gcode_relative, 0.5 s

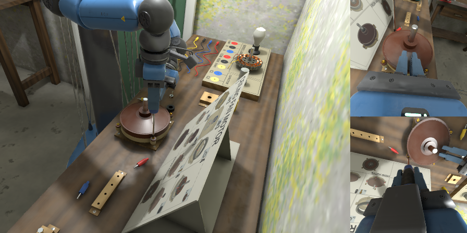R 497 42 988, 0 0 -100, -93 37 0, 30. L 371 86 883, 62 -61 -49, -70 -72 0, 13. Base. Camera 997 -141 1395, -68 34 -65, 39 92 8

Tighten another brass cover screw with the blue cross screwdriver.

T1 G91 G1 X0.6 Y-0.9 Z8.5 A0.1 B-0.1 C22.7 S0.0
